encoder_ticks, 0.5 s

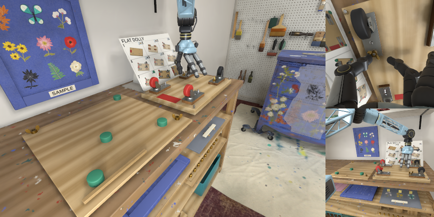R joints 18 64 -49 73 50 65 135, 662 -537 72, 0 -1 -100, -90 44 -1, 40, tips 0 -33 176, 30 125 157, 0 31 178, -30 124 157. Torso joints 497. Base. Camera 357 304 321, 42 -77 -48, -89 -46 -4
2251,2781,1493,2874,2611,2786,3584,40,0,-33,176,30,125,157,0,31,178,-30,124,157,497,0,0,2048

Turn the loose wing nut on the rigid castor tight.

2282,2782,1497,2869,2609,2786,3559,41,0,-33,176,30,125,156,0,31,178,-30,124,157,497,0,0,2049
